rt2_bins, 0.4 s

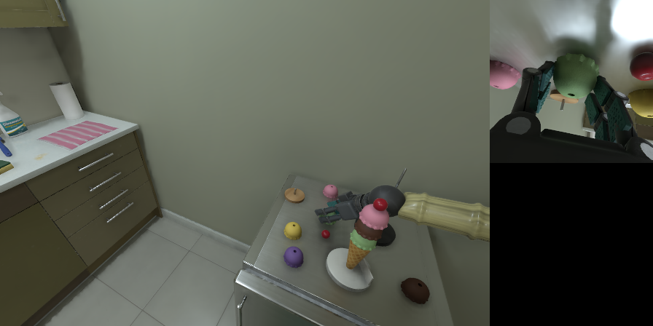R 696 -291 39, 53 38 -76, -58 81 0, 59. Base. Camera 139 1 629, 83 2 -56, 2 -100 0

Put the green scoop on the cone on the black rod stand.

0 128 128 161 128 128 128 128 128 128 128
